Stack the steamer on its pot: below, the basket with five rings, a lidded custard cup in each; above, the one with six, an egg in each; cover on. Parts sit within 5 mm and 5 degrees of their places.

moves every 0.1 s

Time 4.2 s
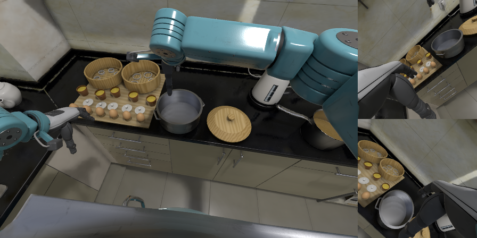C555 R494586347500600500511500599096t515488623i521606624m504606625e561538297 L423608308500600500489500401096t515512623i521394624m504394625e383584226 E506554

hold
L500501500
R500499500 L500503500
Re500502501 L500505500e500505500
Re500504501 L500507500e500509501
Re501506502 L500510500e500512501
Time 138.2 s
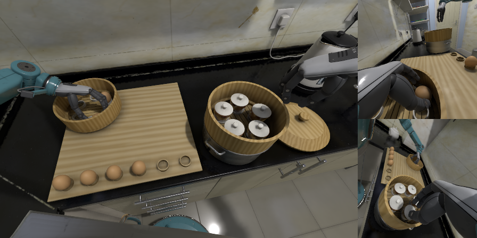C555 R570570309500600501411500546018t515530624i521564625m504563625e632526241 L422616334535584459417509446057t515489625i521418625m504418625e384558276 E506554

L503514497
L502511498
L501507499
hold
hold
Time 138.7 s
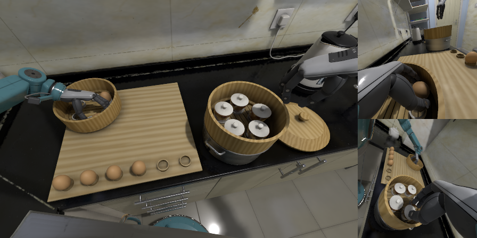C555 R570570309500600501411500546018t515530624i521564625m504563625e632526241 L423621333535584459417509446057t515489625i521418625m504418625e385560276 E506554

Lt500497500i500503500m500503500
Lt500495500i500505500m500505500
Lt500495500i500505500m500505500
Lt500495500i500505500m500505500
Lt500501500i500505500m500501500
Li500505500
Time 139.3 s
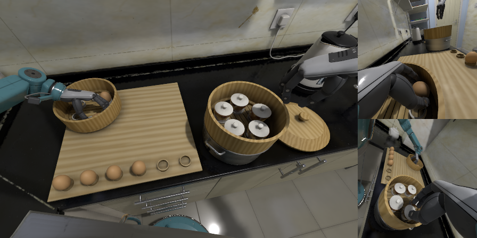C555 R570570309500600501411500546018t515530624i521564625m504563625e632526241 L423621333535584459417509446047t515486625i521425625m504422626e385560276 E506554

Li500505500
Li500505500
L500500500t500494499i500503499m500502499
Lt500487498i500506498m500504499
Lt501483498i500510498m500506499
Li500510498
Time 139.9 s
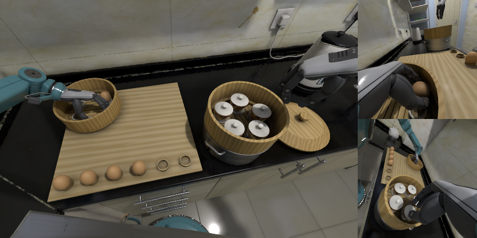C555 R570570309500600501411500546018t515530624i521564625m504563625e632526241 L423621333535584459417509446044t515484624i521428625m504423625e385560276 E506554

Lt501484498i499511498m500507499
hold
hold
L500497501
L499493502e498492500
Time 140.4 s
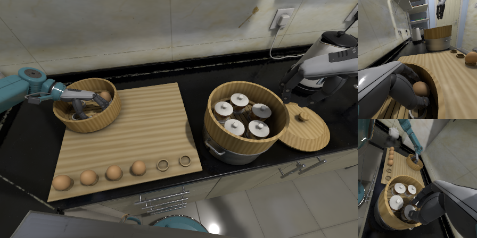C555 R570570309500600501411500546018t515530624i521564625m504563625e632526241 L423621333535584459417509446043t515484624i521429625m503424625e385560276 E506554

L497487503
L496484503
L497485502
L498489502
L499495501
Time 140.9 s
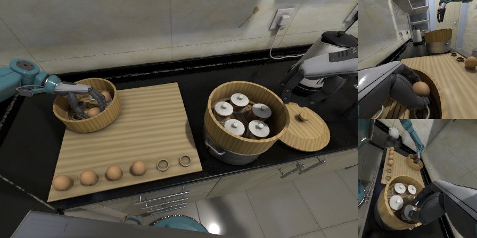C555 R570570309500600501411500546018t515530624i521564625m504563625e632526241 L421614335535584459417509446043t515484624i521429625m503424625e383556277 E506554

hold
hold
L500496500
L500491500
L500481500
